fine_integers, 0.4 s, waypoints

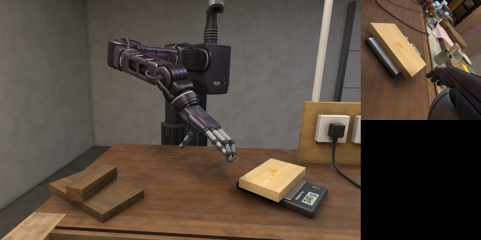R 437 -444 92, 1 -5 -100, 96 28 -1, 81, tips 13 -26 94, 18 104 94, 3 105 95, -11 106 92, -25 101 75. Camera 763 -811 271, -74 65 -20, 66 75 2
43666,-44427,9158,18596,24877,-516,8060,1319,-2636,9391,1774,10426,9417,320,10526,9536,-1082,10576,9201,-2468,10124,7463

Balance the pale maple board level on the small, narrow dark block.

53607,-30609,8262,21740,23429,384,8060,1311,-2654,9377,1753,10380,9496,326,10505,9555,-1077,10594,9191,-2482,10166,7456
